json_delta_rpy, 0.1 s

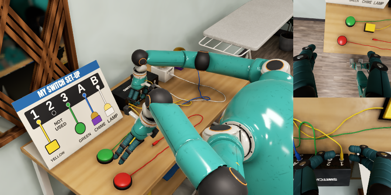R 592 1 865, 4 1 -100, -4 100 1, 29, tips 0 -24 130, 12 23 131, -12 23 131. L 327 351 1024, 39 1 -92, 1 -100 -1, 126, tips 0 75 145, 12 -74 147, -12 -74 147. Base. Camera -131 873 1725, 49 -63 -60, -79 -61 -1

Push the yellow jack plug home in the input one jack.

{"right": {"position": {"x": -17.5, "y": 0.4, "z": 16.4}, "grip": 0.50, "thumb": {"thumb_x": 0.0, "thumb_y": -5.2, "thumb_z": 8.3}, "index": {"index_x": 0.0, "index_y": 4.0, "index_z": 7.1}, "middle": {"middle_x": 0.0, "middle_y": 3.4, "middle_z": 7.1}}}
